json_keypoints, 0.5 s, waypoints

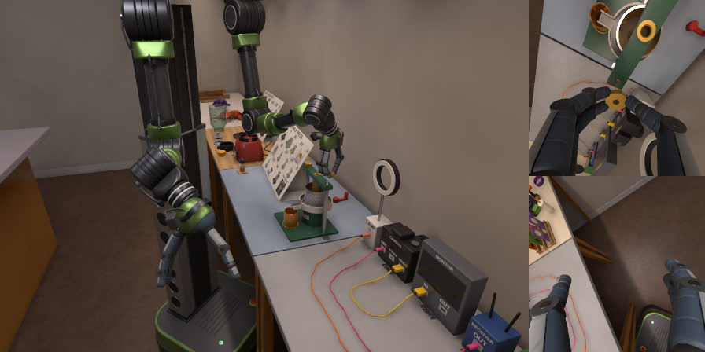R 461 -519 291, 36 -36 -86, -89 -42 -19, 126, tips 0 -75 146, 12 74 147, -12 74 147. L 493 124 271, 7 -3 -100, 34 94 0, 20, tips 0 20 145, 12 -17 146, -12 -18 147. Base. Camera 833 -878 745, -47 77 -43, 86 52 0
{"right": {"points": [417.9, -475.5, 394.7, 525.4, -488.3, 305.1, 395.8, -550.0, 277.6], "thumb": [0.0, -74.9, 145.6], "index": [11.5, 73.7, 146.7], "middle": [-11.5, 73.6, 146.7]}, "left": {"points": [484.3, 127.6, 390.8, 500.0, 142.9, 271.1, 486.4, 105.4, 271.2], "thumb": [0.0, 19.6, 145.1], "index": [11.5, -17.0, 145.9], "middle": [-11.5, -17.8, 147.0]}, "base": [0.0, 0.0, 0.000]}

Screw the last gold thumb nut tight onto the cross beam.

{"right": {"points": [418.0, -475.4, 394.6, 525.5, -488.3, 305.1, 395.9, -549.9, 277.7]}, "left": {"points": [472.7, 132.5, 374.1, 486.9, 141.0, 254.5, 478.2, 117.1, 254.5], "thumb": [0.0, 3.6, 139.1], "index": [11.5, -5.4, 141.4], "middle": [-11.5, -3.1, 142.0]}, "base": [0.2, 0.1, 0.000]}
